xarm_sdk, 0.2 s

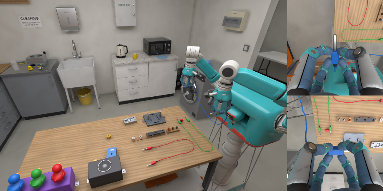R 436 -141 385, 1 0 -100, 71 -71 1, 17, tips 0 -15 122, 16 0 122, 0 16 123, -16 0 122. L 442 148 383, -1 0 -100, 71 -70 -1, 17, tips 0 15 122, 15 0 122, 0 -16 123, -16 0 122. Base. Camera 966 616 829, -25 -82 -51, -95 30 -1
right.set_servo_cartesian([435.8, -140.8, 385.2, 179.6, -0.2, 44.9])
right.set_gripper_position(116)
right.move_thumb(0.0, -14.7, 121.6)
right.move_index(15.7, 0.0, 122.3)
right.move_middle(0.0, 16.0, 122.6)
right.move_ring(-15.7, 0.0, 122.3)
left.set_servo_cartesian([441.6, 148.0, 383.3, -179.4, 0.2, 45.6])
left.set_gripper_position(115)
left.move_thumb(0.0, 14.5, 122.2)
left.move_index(15.4, 0.0, 122.4)
left.move_middle(0.0, -16.0, 122.6)
left.move_ring(-15.7, 0.0, 122.0)
base.move(0.0, 0.0, 0.0)

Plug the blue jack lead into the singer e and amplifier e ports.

right.set_servo_cartesian([435.8, -140.8, 385.3, 179.7, -0.2, 44.9])
right.set_gripper_position(16)
right.move_thumb(-1.0, 9.3, 105.6)
right.move_index(-23.4, 2.0, 83.3)
right.move_middle(-1.0, -25.0, 78.6)
right.move_ring(24.2, 2.0, 82.3)
left.set_servo_cartesian([441.5, 148.0, 383.4, -179.4, 0.2, 45.6])
left.set_gripper_position(14)
left.move_thumb(1.0, -10.6, 106.0)
left.move_index(-25.5, -4.0, 81.5)
left.move_middle(2.0, 25.9, 77.6)
left.move_ring(23.3, -4.0, 84.0)
